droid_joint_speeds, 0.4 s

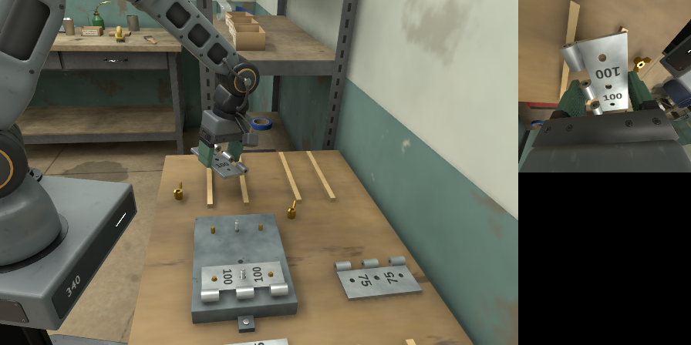R joints -40 26 108 7 57 79, 354 274 942, -20 -4 -98, -66 -73 17, 68. Torso joints 503. Base. Camera 506 -398 1319, -8 85 -52, 99 11 3

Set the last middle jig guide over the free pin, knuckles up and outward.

[0.54, -0.26, 0.38, -0.19, -0.35, -1.75, 0.39, 0.000, 0.000, 0.000, 0.000]
